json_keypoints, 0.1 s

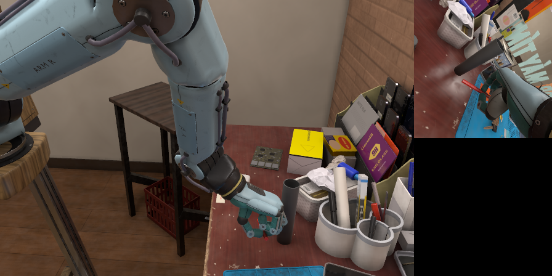R 729 -16 74, 14 -22 -96, 98 15 11, 0, tips 18 36 106, 19 55 107, 7 45 64, -10 41 57, -22 41 52. Camera 654 -585 624, -7 87 -48, 100 8 0
{"arm": {"points": [711.8, 11.2, 189.8, 719.0, -17.1, 73.0, 738.7, -14.1, 75.2], "thumb": [17.8, 36.2, 105.7], "index": [18.8, 55.2, 107.4], "middle": [6.6, 44.5, 64.4], "ring": [-10.4, 41.2, 57.4], "little": [-21.7, 41.4, 51.8]}}

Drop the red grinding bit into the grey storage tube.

{"arm": {"points": [703.8, 16.0, 223.6, 724.3, -27.9, 113.3, 743.6, -22.2, 116.5], "thumb": [18.2, 39.2, 104.3], "index": [19.6, 52.9, 106.4], "middle": [6.5, 44.5, 64.3], "ring": [-10.6, 41.4, 57.3], "little": [-21.4, 41.4, 51.6]}}
